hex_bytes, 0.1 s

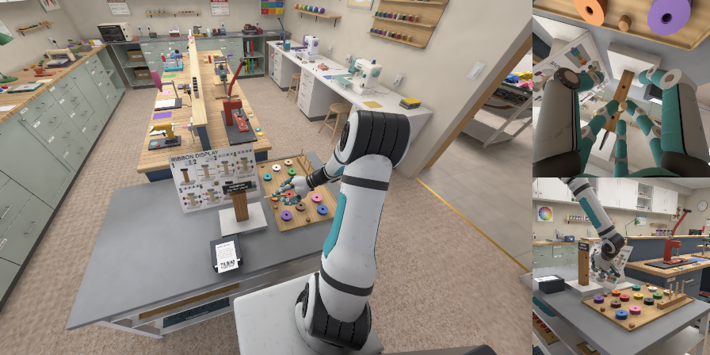R 65 677 551, -78 62 3, -33 -37 -87, 56, tips 0 -53 147, 50 -17 147, 7 9 148, -26 36 147, -10 -4 147. Base. Camera 844, 0 71 70, 100 0 0

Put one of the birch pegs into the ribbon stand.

8397D28FC7F48227E0A99800800800800800800800800800800800800800800800800800800
